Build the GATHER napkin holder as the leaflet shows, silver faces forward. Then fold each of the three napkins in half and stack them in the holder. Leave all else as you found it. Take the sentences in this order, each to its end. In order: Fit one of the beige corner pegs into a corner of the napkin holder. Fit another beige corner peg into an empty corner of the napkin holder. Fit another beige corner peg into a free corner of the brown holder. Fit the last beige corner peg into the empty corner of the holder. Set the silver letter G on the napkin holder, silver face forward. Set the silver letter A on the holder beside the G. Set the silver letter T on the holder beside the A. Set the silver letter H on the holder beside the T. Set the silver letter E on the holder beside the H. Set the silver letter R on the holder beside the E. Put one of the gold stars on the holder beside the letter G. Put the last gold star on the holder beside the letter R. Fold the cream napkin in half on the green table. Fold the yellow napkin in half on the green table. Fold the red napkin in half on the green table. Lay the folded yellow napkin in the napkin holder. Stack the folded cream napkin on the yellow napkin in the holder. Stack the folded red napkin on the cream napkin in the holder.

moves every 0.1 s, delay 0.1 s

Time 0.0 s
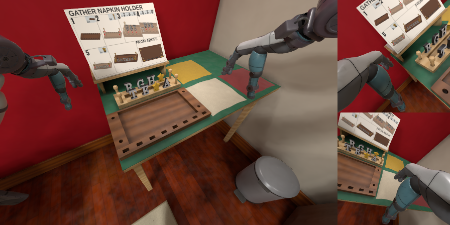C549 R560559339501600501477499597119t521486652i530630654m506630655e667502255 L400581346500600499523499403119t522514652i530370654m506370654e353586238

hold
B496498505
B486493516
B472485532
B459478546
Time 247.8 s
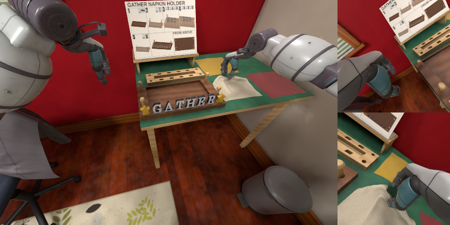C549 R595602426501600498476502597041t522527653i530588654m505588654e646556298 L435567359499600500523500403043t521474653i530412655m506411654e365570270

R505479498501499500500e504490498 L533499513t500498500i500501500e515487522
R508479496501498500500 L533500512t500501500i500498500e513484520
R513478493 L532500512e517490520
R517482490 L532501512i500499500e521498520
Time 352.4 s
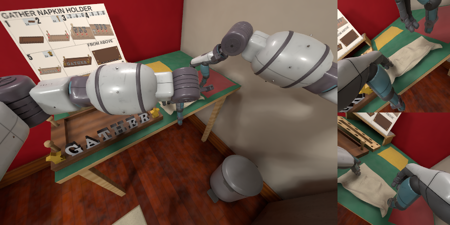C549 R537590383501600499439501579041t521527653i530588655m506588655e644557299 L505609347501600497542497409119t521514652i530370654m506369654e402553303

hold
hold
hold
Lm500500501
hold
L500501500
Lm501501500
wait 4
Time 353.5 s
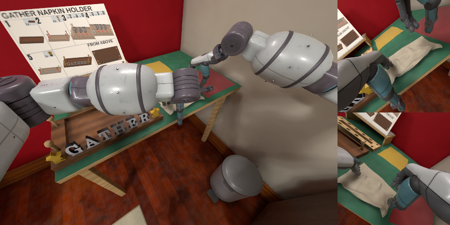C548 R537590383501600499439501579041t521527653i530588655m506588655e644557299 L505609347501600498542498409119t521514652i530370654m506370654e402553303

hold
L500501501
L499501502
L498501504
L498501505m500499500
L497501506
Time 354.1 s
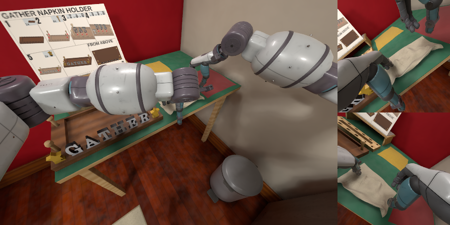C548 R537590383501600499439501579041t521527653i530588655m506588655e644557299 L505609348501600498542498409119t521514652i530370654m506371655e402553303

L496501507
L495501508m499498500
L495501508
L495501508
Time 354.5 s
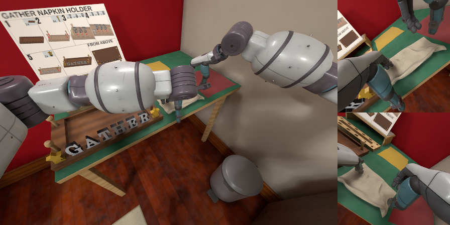C548 R537590383501600499439501579041t521527653i530588655m506588655e644557299 L503609351501600498542498409119t521514652i530370654m506371654e401553303

L495501509
L495501510m500498500
L495501510
L495501509
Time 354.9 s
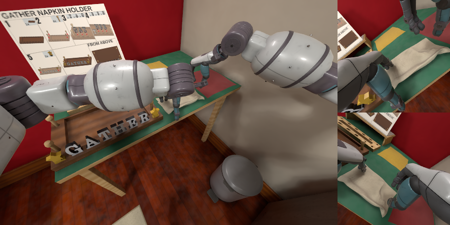C548 R537590383501600499439501579041t521527653i530588655m506588655e644557299 L501609354501600498542497409119t521514652i530370654m505370655e400552303

L495501508
L495501508
L495501508
L496501507
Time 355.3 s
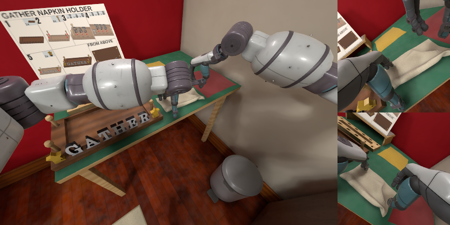C548 R537590383501600499439501579041t521527653i530588655m506588655e644557299 L500609358501600498542498409119t521514652i530370654m506370655e399552302

L496501506
L497501505
L498501505
L499501503
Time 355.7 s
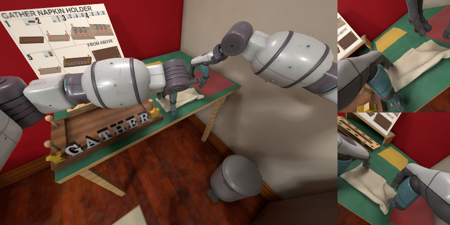C548 R537590383501600499439501579041t521527653i530588655m506588655e644557299 L498609360501600498542498409119t521514652i530370654m506370655e398552302

hold
hold
hold
hold
hold
Lm501499500
hold
hold
hold
hold
Lm500499500
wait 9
Lm499499500
hold
hold
hold
Lm500499500
hold
hold
hold
hold
hold
hold
hold
hold
Lm501500500
hold
hold
hold
hold
hold
hold
hold
hold
Lm500499500
hold
hold
Lm499500500
hold
R499500501 L500498501
R499500503 L500494500
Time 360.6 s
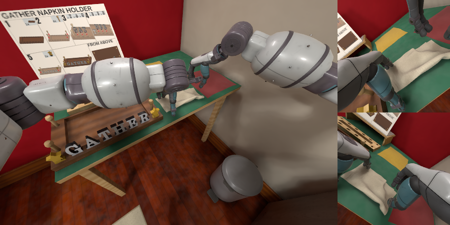C548 R537590383501600499439501579041t521527653i530588655m506588655e644557299 L498609360501600498542498409119t521514652i530370654m505370654e398552302

R498499504 L500490500
R497499504 L500486500m501500500
R496499504 L500486500
R497499504 L500487500
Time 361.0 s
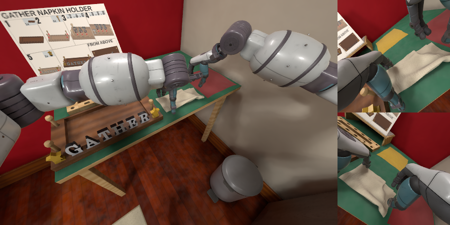C549 R536589385501600499439501579041t521527653i530588655m506588655e643557300 L498605360501600497542497409119t521514652i530370654m505370654e398551302

R498500503 L500491500
R499500502
hold
hold
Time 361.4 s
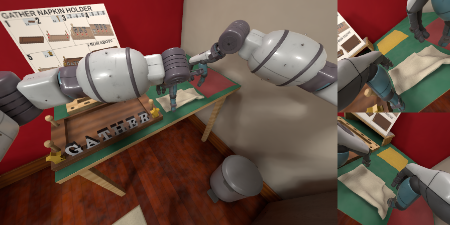C549 R535589386501600499439501579041t521527653i530588655m506588655e642558301 L498601360501600497542497409119t521514652i530370654m506370654e398549302

hold
R498500504t500498500i500502500m500503500 L498496503t500491502i500505501m500503500e499494500
R495500509t500494500i500506500m500506500 L497492506t500488502i500509501m500507500e498492500
R493500513t500493500i500507500m500507500 L496488509t500486501i500510500m500509500e497491500
R492501514 L495489510t500488500i500509500m500510500
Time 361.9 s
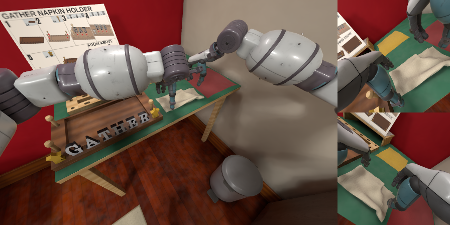C548 R534589388501600499439501579049t521524653i530592655m506593655e641558302 L497599362501600497542497409107t521504653i530378655m506375654e398548302

R491500517 L493487514t500490500i500509500m500510500
R489500519i500501500 L492488516500501500500t500490500i500510500m500511500
R488500521 L489490519t500490500i500511500m500511500
R487501522501501500500e483501515 L487493522t500489500i500511500m500511500e495494498
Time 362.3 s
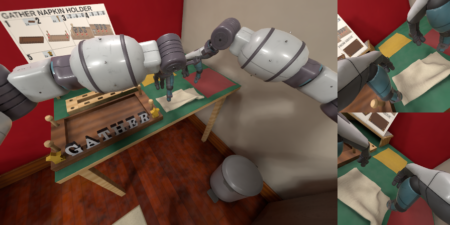C548 R531589394500600499439501579055t521520653i530596655m506596655e635560307 L495595367501600497541497409083t521491653i530389655m506387654e397545302

R486501524e482500515 L485496525i500510500m500510500e495494498
R485500526 L484498526501501500500t500498500i500505500m500505500e494496497
R485500527 L482499528t500499500i500504500m500505500e494497497
R484500528 L482500529t500502500i500501500m499500500
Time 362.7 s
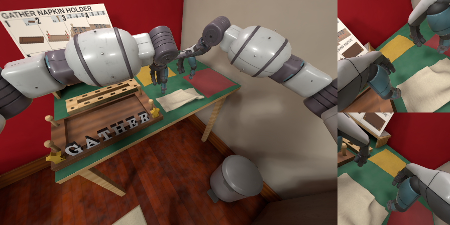C549 R524590406500600499439501579056t521520653i530596655m506596655e627560314 L488593378501600497540497409061t521482653i530402655m506399654e395543301

R483500530 L482500530t500494500i500505500m500502500
R482501531 L481500531501501500500t500500499i500501500m500501500
R482501531501501500500 L480500532t500497500i500502500e498498499
R482500532 L480501532t500501500i500499500m500503500e500497500
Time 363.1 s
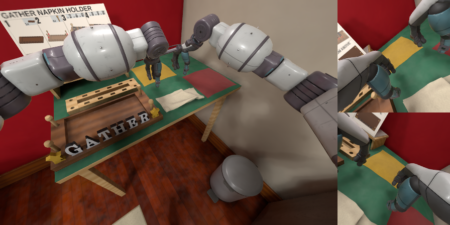C549 R517590418500600499439501579056t521520653i530596655m506596655e615561322 L480593391501600497540497408056t521480653i530405655m506401654e395542301

R482500532 L480500532501501500500i500499500e502498501
R482500533 L480500532e502500501
R481501533 L479501533502501500500e503500502
R481501533502501501500 L479501533e504500502
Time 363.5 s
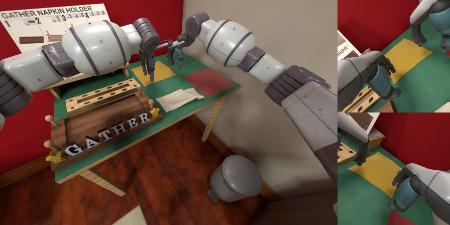C548 R511590430500600499440501580056t521520653i530596655m506596655e602560329 L473593402500600497539497408056t521480653i530404655m506404654e396541302

R482500532 L480500532e506500503
R483500531 L481500531e507499503
R483501530 L482501530501501500500
R483501530 L482501530
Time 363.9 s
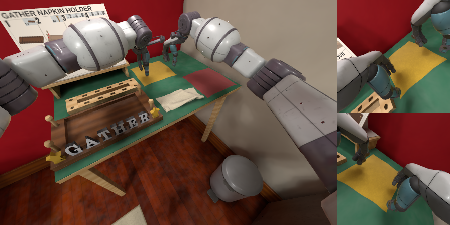C549 R502590445499600499440500580056t521520653i530596655m506596655e587558335 L463593417501600498538498408056t521480653i530404655m506404654e399541303

R484505528 L482503528502501500500
R486508526 L484506526
R488513521501501499500 L486511522
R491518516 L489515519e510504504
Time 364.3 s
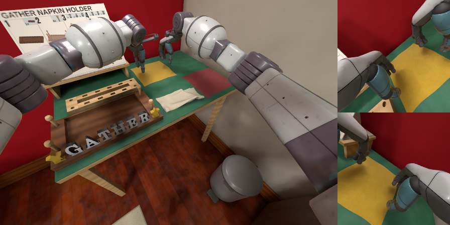C549 R496592456499600499440500580056t521520653i530596655m506596655e570554338 L456595429501600498537498407056t521480653i530404655m506404654e404542305

R493520512502501500500 L492519514
R496520509 L495519510501501501500
R497519506 L496520506
R497517504 L496518505
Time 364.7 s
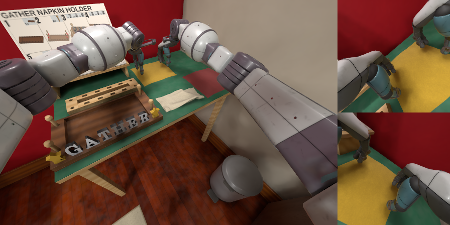C549 R494600460499600500441500581056t521520653i530596655m506596655e560554339 L453602434500600499536499407056t521480653i530404655m506404654e407544307

R497515503 L497516504
R498512503 L499512504
R500507502 L500507502
hold
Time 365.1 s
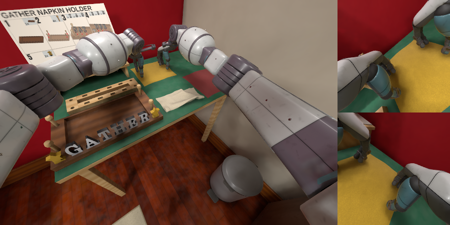C549 R493606462499600500441499581056t521520653i530596655m506596655e556556339 L452608436500600499536499407056t521480653i530404655m506404654e409548307

R500500500
hold
hold
R500501500 L499501500
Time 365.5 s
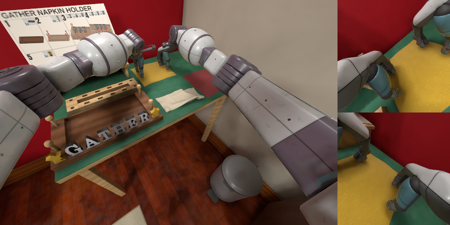C548 R493606462499600501441499581056t521520653i530596655m506596655e556556339 L452608436500600499536499407056t521480653i530404655m506404654e410548307

L500502500
R500502500 L500502500
hold
R500502500 L500501500
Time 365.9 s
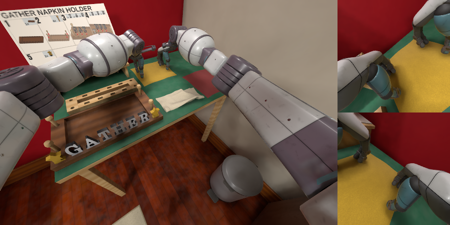C549 R493607462499600501441499581056t521520653i530596655m506596655e556556339 L452609436500600499536499407056t521480653i530404655m506404654e409549307

R500501500 L500502500
R500502500 L500502500
L500502500
R500502500 L500502500
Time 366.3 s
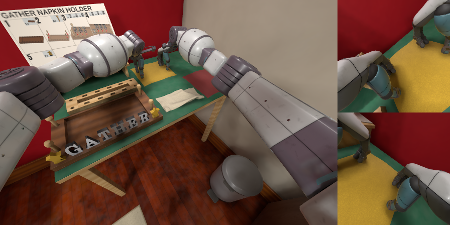C548 R493607462499600501441499581056t521520653i530596655m506596655e556557339 L452610436500600499536499407056t521480653i530404655m506404654e410549307

hold
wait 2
R500502500499500500500t500499500 L500502500501500500500
Lm500499500
hold
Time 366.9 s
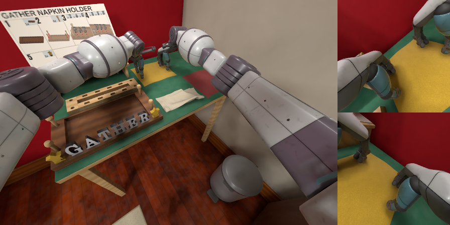C548 R493607462499600500441500581056t521520653i530596655m506596655e555557339 L452610436500600500536501407056t522480653i530404655m506404654e409549307

hold
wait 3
Rt500504500i500496500m500496500 Lt500497500i500504500m500503500
Rt500505500i500495500m500495500 Lt500495500i500505500m500505500
Rt500505500i500495500m500495500 Li500505500
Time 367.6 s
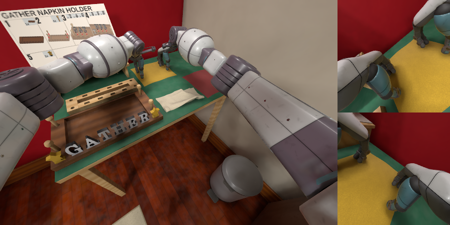C548 R493607462499600500441499581053t521521653i530594655m506595655e555557339 L452610436500600500536500407054t522480653i530406655m506405654e409549307

Rt500505500i500495500m500495500 Lt500495500i500505500m500505500
Rt500504500i500494500m500495500 Lt500495500i500505500m500505500
R500502501500500499500t500504500i500494500m500495500 Lt500495500i500505500m500505500
Rt500505500i500494500m500495500 L500501501500500500500t500494500i500506500m500505500
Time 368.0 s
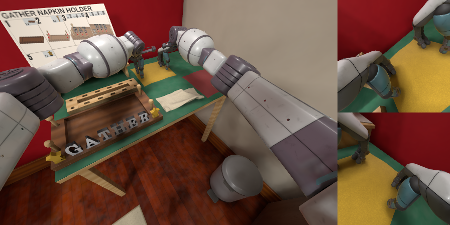C548 R493607462499600500441500581043t521526653i530589655m506588655e555557339 L452610436500600500536500407046t521478654i530412655m506412654e409549307

Rt500505500i500493500m500495500 Lt500494500i500506500m500505500
Rt500505500i500493500m500495500 L500502501t500494500i500506500m500505500
Rt500505500i500492499m500495500 Lt500493499i500506499m500505500
Rt500505500i500491499m500495500 Lt500492499i500506500m500505500
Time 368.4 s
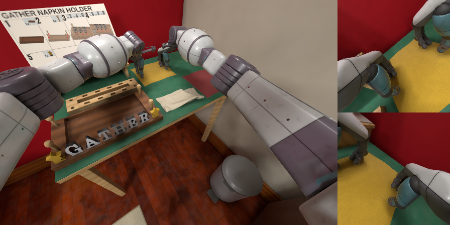C548 R493607462500600500441500581031t521531654i530584656m506581655e555556339 L452610436500600500536500407035t521474654i530419655m506418654e409549307

Rt500505500i500492499m500495500 L499501501500500500500i500505500m500505500
R500502500t500505500i500498500m500495500 Lt500494500i500504500m500505500
R500502500499500500500t500506500m500495500 L500501501t500495500i500505500m500505500
Rt500507500i500502500m500495500 Lt500495500i500505500m500505500
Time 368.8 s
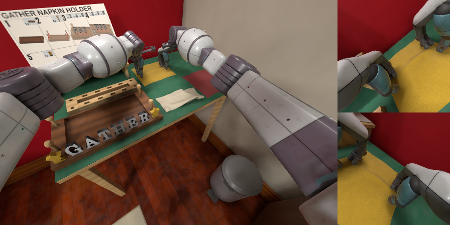C548 R493607462500600500441500581021t522536654i530579655m506575655e555556339 L452610436500600500536500407022t521467653i530426655m506424654e409549307

Rt500508500m500495500 L500502501t500494500i500505500m500505500
Rt500509499m500494500 Lt500494500i500506500m500505500
R500502501t500510499m500494500 Lt500493500i500506500m500505500
Rt500503499m500494500 Lt500492499i500507499m500505500
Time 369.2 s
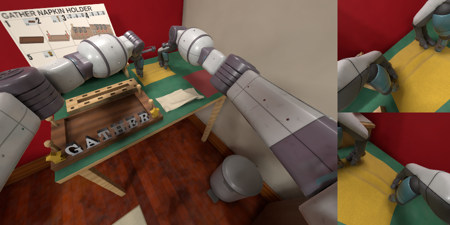C548 R493607462500600499441500581013t522541654i530580655m506568655e554556339 L452610436500600500536500407012t521464654i530432655m506431655e409549307

Rm500494499 Lt500491499i500507499m500505500
Rt500505498i500496499m500498499 Lt500496499m500505500
Rt501517495i500489497m501496497 Lt500495499m500502500
Rt503527490i500483494m501494496 Lt501484496i499509497m500503498
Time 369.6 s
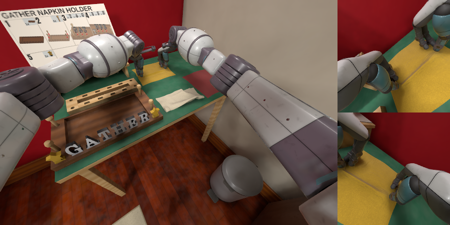C548 R493607462500600500441500581002t522548653i530578654m506563654e554556339 L452610436500600500536500407004t521461654i530437655m506437655e409549307

Rt503524490i500485495m501493496 Lt502473491i499515493m500506496
Lt503469488i499518491m500509495
Ri499489496m500494497
Rt498492504i499504502m499501502 Lt504475490m501506497
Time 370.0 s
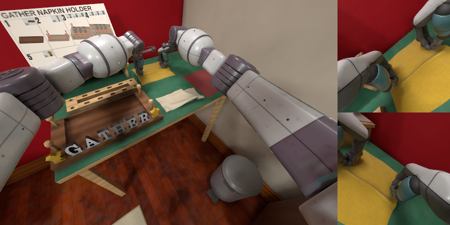C549 R493608462500600499441500581000t523558650i531571653m507561653e554556339 L452610436500600500536500407000t520451652i529440654m505440652e409549307

Rt498493504i499501502m499503502
Ri500499501
Rt499500501i500496501m500500501
Rt500503500i500495500m500497500
